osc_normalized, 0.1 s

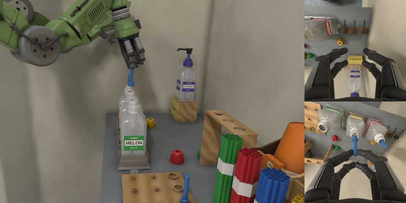R 483 26 1066, 34 5 -94, -15 99 0, 6, tips 18 -10 146, 18 12 147, -18 5 145, -18 -5 145. L 527 314 1024, 21 -2 -98, 11 99 0, 36, tips 18 26 147, 18 -26 146, -18 -26 146, -18 26 146. Base. Camera 314 -778 1156, 27 92 -27, 96 -27 5

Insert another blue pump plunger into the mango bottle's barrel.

[0.002, -0.003, -0.058, 0.006, -0.004, 0.002, 1.00, 0.000, 0.000, 0.000, 0.000, 0.000, 0.000, 0.000, 0.000, 0.000, 0.000, 0.000, 0.000, 0.000, 0.000, 0.000, 0.000, 0.000, 0.000, 0.42, 0.000, 0.000, 0.000, 0.000, 0.000, 0.000, 0.000, 0.000, 0.000, 0.000, 0.000, 0.000, 0.000, 0.000, 0.000]
